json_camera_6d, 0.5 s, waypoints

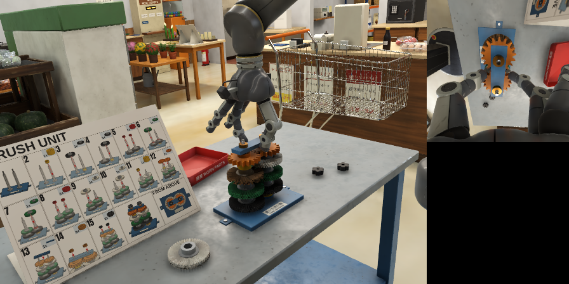R 98 -6 914, 9 93 35, -66 -21 72, 46, tips 0 -36 175, 30 125 157, 0 33 178, -30 121 161. Base. Camera 1306, -9 -93 -35
{"arm": {"position": [0.098, -0.006, 0.914], "rotation": [-0.751, 0.292, -0.592, -0.655, -0.214, 0.725], "gripper": 0.046, "thumb": [0.000, -0.036, 0.175], "index": [0.030, 0.125, 0.157], "middle": [0.000, 0.033, 0.178], "ring": [-0.030, 0.121, 0.161]}, "base": [0.000, 0.000, 0.000]}

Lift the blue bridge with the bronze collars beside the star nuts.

{"arm": {"position": [0.098, -0.004, 0.915], "rotation": [-0.751, 0.292, -0.593, -0.655, -0.215, 0.724], "gripper": 0.023, "thumb": [0.000, -0.025, 0.175], "index": [0.030, 0.124, 0.157], "middle": [0.000, 0.021, 0.178], "ring": [-0.030, 0.125, 0.157]}, "base": [0.001, 0.000, 0.000]}
